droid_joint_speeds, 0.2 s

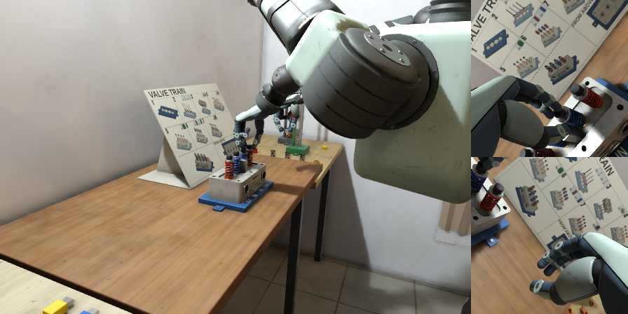R joints 134 49 42 111 35 -3 -58, 518 -208 156, 0 0 -100, 87 50 0, 15, tips 12 26 105, 20 53 105, 6 53 105, -9 34 55. L joints 127 -11 58 98 69 1 33, 489 -23 137, 3 0 -100, -95 -31 -3, 17, tips 12 -25 104, 20 -54 106, 5 -54 105, -8 -34 55. Torso joints 714. Base. Camera -137 584 350, 72 -64 -27, -66 -75 3

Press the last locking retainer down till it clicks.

[0.03, 0.02, 0.00, 0.05, 0.02, 0.02, 0.01, 0.81, 0.000, 0.000, 0.000, 0.000, 0.000, 0.000, 0.000, 0.000, 0.000, 0.000, 0.000, 0.000, 0.13, 0.09, 0.03, -0.05, 0.00, -0.12, -0.16, 0.76, 0.000, 0.000, 0.000, 0.000, 0.000, 0.000, 0.000, -0.005, 0.000, 0.000, 0.000, 0.000, 0.000, 0.000, 0.000, 0.00]
